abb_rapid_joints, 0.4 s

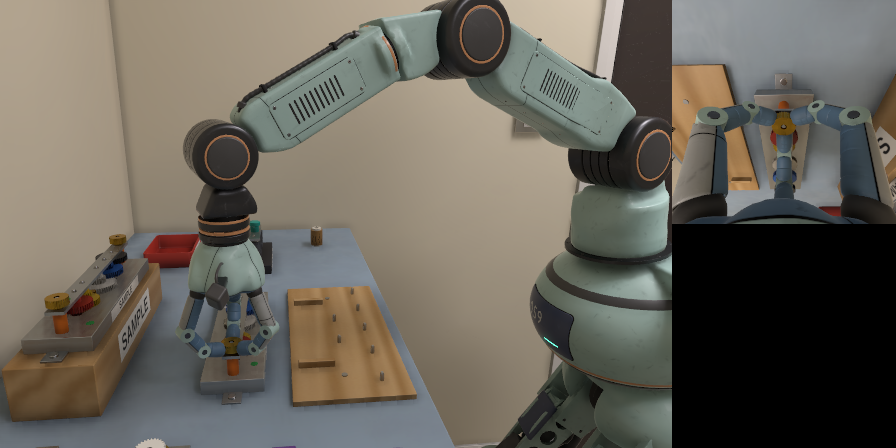R joints -20 51 61 -3 61 49, 595 220 902, 0 0 -100, 88 -48 0, 19, tips 0 -18 132, 15 8 132, -15 9 132. Torso joints 277. Base. Camera 507 792 1236, -7 -96 -28, -100 7 1
MoveAbsJ [-19.7,50.8,60.8,-2.8,61.3,49.4], vmax, fine, tool0;
g_MoveTo 19.0;
Set_thumb [0.0,-17.6,132.1];
Set_index [15.4,7.7,132.2];
Set_middle [-15.2,9.1,131.8];
Set_torso [276.6];
Set_base [0.0,0.0,0.0];

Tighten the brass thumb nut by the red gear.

MoveAbsJ [-19.7,50.7,60.8,-2.7,61.3,62.9], vmax, fine, tool0;
g_MoveTo 2.5;
Set_thumb [0.0,-3.6,123.1];
Set_index [-3.7,-1.4,117.7];
Set_middle [1.8,-1.9,117.8];
